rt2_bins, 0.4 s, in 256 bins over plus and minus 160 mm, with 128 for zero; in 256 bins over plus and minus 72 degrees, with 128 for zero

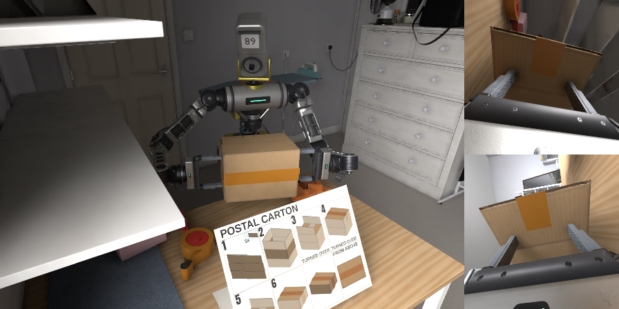R 456 -247 953, 11 99 -1, 7 -2 -100, 100. L 488 42 957, -11 -99 1, -8 2 100, 100. Base. Camera 1409 -388 1495, -88 18 -44, 21 98 -2

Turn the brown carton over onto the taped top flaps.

0 128 128 128 139 206 133 23 128 128 127 140 207 133 23 128 128 128
